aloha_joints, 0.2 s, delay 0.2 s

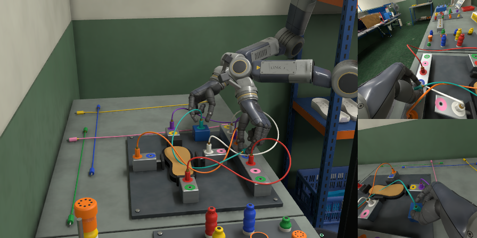R joints 78 23 -101 85 28 -29 52, 517 -111 82, 20 65 -73, 94 -33 -3, 11, tips 15 29 124, 15 66 125, 7 44 74, -9 40 66, -21 39 59. L joints -37 27 1 58 -39 -107 154, 466 102 66, 39 17 -91, 40 -92 0, 2, tips 15 -35 124, 16 -60 125, 7 -44 72, -9 -40 64, -21 -40 58. Torso joints 730. Base. Camera 962 1068 593, -28 -88 -38, -95 30 0
[-0.650, 0.476, 0.013, 1.011, -0.673, -1.862, 2.693, 0.02, 0.015, -0.035, 0.124, 0.016, -0.060, 0.125, 0.007, -0.044, 0.072, -0.009, -0.040, 0.064, -0.021, -0.040, 0.058, 1.359, 0.396, -1.766, 1.488, 0.484, -0.499, 0.907, 0.11, 0.015, 0.029, 0.124, 0.015, 0.066, 0.125, 0.007, 0.044, 0.074, -0.009, 0.040, 0.066, -0.021, 0.039, 0.059, 0.730, 0.000, 0.000, 0.000]

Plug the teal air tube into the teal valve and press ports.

[-0.597, 0.361, 0.037, 1.156, -0.693, -1.890, 2.671, 0.01, 0.015, -0.036, 0.124, 0.016, -0.059, 0.125, 0.007, -0.044, 0.072, -0.010, -0.040, 0.063, -0.021, -0.040, 0.058, 1.209, 0.347, -1.697, 1.472, 0.417, -0.516, 0.936, 0.11, 0.015, 0.029, 0.124, 0.015, 0.066, 0.125, 0.007, 0.044, 0.074, -0.010, 0.040, 0.066, -0.021, 0.039, 0.059, 0.731, 0.011, -0.013, -0.066]
